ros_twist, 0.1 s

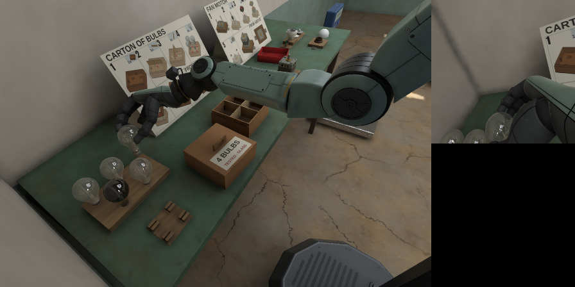R 733 198 138, 2 82 -58, 100 -3 0, 51, tips 19 20 149, 31 90 150, 8 91 150, -13 51 67. Camera 246 413 546, 46 -54 -71, -80 -60 -6

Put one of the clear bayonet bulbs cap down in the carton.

twist: {linear: {x: -0.024, y: -0.116, z: 0.104}, angular: {x: -0.01, y: 0.02, z: -0.61}}
gripper: {position: 0.036}
thumb: {thumb_x: 0.000, thumb_y: 0.000, thumb_z: 0.000}
index: {index_x: 0.000, index_y: 0.000, index_z: 0.000}
middle: {middle_x: 0.000, middle_y: 0.000, middle_z: 0.000}
ring: {ring_x: 0.000, ring_y: 0.000, ring_z: 0.000}
